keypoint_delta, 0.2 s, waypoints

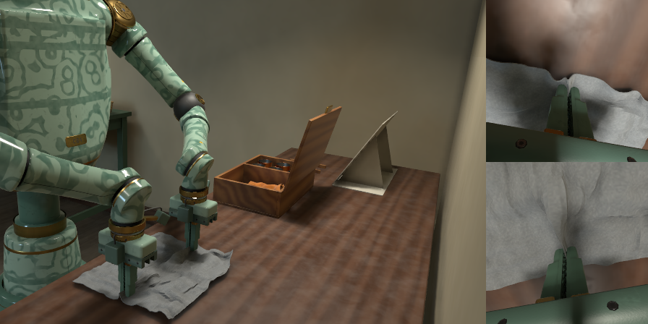R -202 495 743, 0 100 -1, 89 0 -46, 2. L -95 494 944, 0 100 -1, 89 0 -45, 2. Base. Camera 516, 2 28 96, 100 -7 0

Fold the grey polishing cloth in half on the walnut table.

R500450499504500500496500504 L501450500502500498494500502 B500499500
